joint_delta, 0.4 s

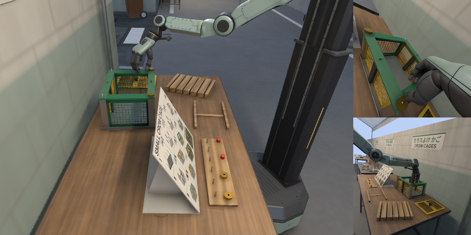R joints 45 47 44 35 -71 -63, 680 -420 196, 5 2 -100, 98 21 5, 32, tips 20 33 148, 30 84 150, 8 84 149, -13 49 80. Torso joints 744. Base. Camera 1058 838 737, -36 -76 -55, -91 41 3

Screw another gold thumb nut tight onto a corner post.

R533465567505457490505t500494501i500501500r500500500 B500500500
